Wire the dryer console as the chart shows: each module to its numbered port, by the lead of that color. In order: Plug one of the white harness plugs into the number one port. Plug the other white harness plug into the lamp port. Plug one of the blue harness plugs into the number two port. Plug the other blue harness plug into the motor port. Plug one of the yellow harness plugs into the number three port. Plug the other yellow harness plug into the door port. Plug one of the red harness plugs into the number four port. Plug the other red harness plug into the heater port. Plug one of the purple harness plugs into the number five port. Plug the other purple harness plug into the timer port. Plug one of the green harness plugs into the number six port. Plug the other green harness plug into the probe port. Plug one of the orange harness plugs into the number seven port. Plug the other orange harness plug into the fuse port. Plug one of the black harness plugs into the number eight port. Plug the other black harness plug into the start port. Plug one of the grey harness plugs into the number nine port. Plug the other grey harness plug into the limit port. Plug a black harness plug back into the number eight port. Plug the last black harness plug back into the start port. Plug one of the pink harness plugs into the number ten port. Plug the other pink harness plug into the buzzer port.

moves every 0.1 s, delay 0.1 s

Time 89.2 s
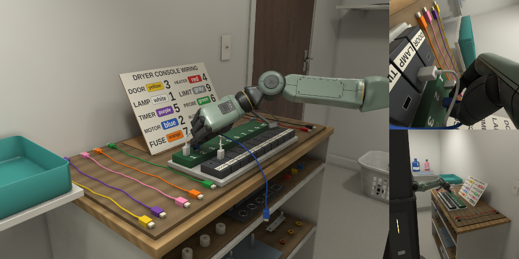C518 R503580469448576540426483435002t515542648i521571650m508555575r486552567e635533447

R502510501499500504500
R503511502499499504500
R502512502499499502500
R501514502499500501500
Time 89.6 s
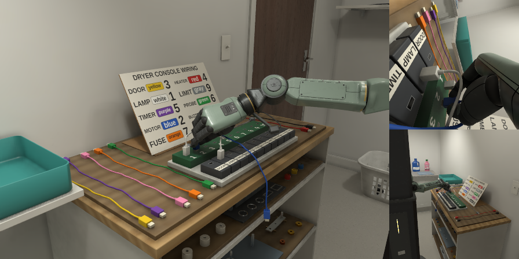C518 R503580469444573539427479435002t514542648i521571650m508555575r486552567e637534447

R501515502499500500500
R501516502499500500500
R500517503499500500500
hold
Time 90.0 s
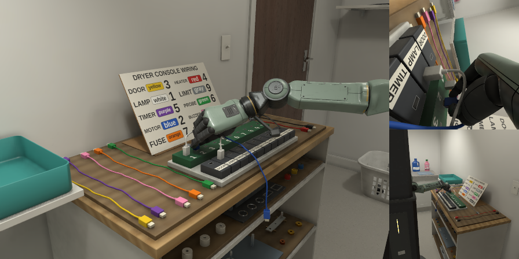C518 R504581469441572538428475435001t512543647i521572650m508555575r486552567e638534447

R500507502
hold
hold
hold
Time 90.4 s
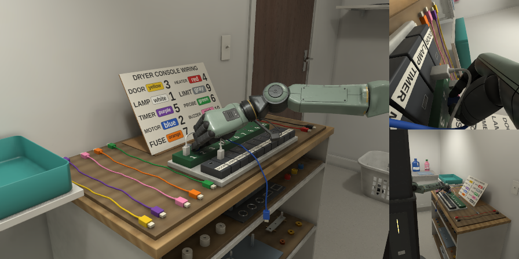C518 R504583469441572537428475435001t511543647i521571650m508555575r486552567e638534447

hold
hold
hold
hold
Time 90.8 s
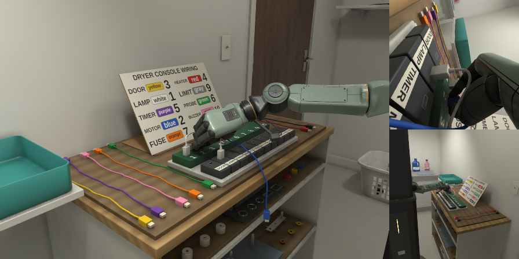C518 R504583469441572537428475435001t511543647i521571650m508555575r486552567e638534447

R500502502t511528489i506469486m500499501r500500501
R501497501t510514496i503483494m500500502r500498505
R501497501t508498501i500499499m500496508r500497509
Rt507493502i499506500m500498512r500500508
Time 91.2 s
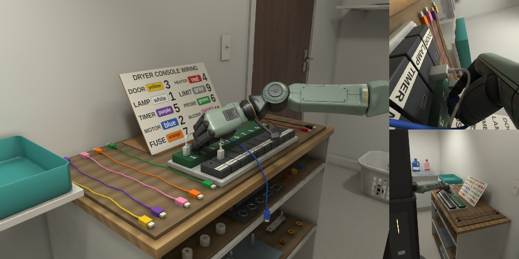C518 R504583469442572537428475435001t512543647i522572650m508554576r486551569e639534447

R502498501500500500500t508492501r500499507
Rt507492501i499505499
R502500499t506493501i499502500m500501502r500499503
R504497497500500501500t505494501i499500500m499501502
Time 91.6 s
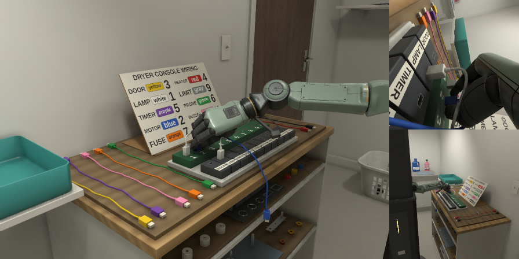C518 R504582470442572537428475435008t518538648i521578650m508552588r486549579e639534447

R508491495500500502500t505495501i500499500
R511484493501500503500m500500501
R514473490502501504500t499501500
R517466488503503504500t497503500
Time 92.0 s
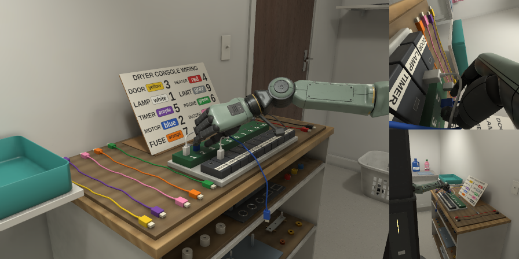C518 R507577468440570538429474435014t523532649i520578650m508553590r486549580e643536445

R520463485503505503500t496503500
R523466481503506501500t498502500
R528477475502507498500
R532490469502508496500
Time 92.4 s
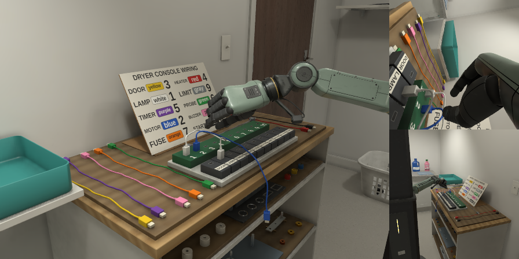C518 R516562461440566545426474438011t520535649i521578650m508552590r486549580e655538440

R537504464502508495500
R540515461501508495500
R541522465502508495500
R540525472503508495500
